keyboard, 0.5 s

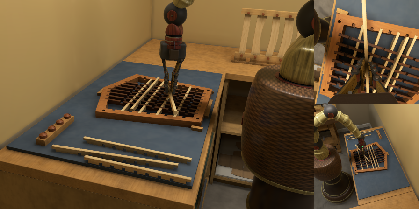R 68 440 1094, -1 100 -1, -100 -1 -8, 9. Base. Camera 537, 2 42 91, 100 -4 0

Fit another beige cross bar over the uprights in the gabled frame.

> d28 f17 w43 e17 x9
